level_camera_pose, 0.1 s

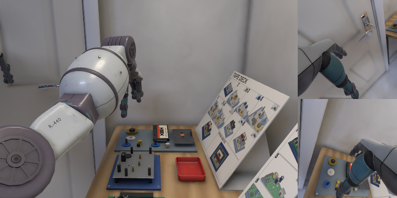R -64 255 851, 3 100 9, 32 -10 94, 85, tips 21 -14 152, 22 129 153, 9 54 93. L -550 161 826, 0 100 0, -31 0 -95, 119, tips 21 13 152, 30 -130 154, 6 -130 154. Camera 1215, 0 26 96, 100 1 0
R484564463503600509532490594085t500500500i500500500m500500500 L363540456500600500469500405119t500500500i500500500m500500500

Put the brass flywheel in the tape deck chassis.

R484564462502600509532491594085i501500500 L363540457
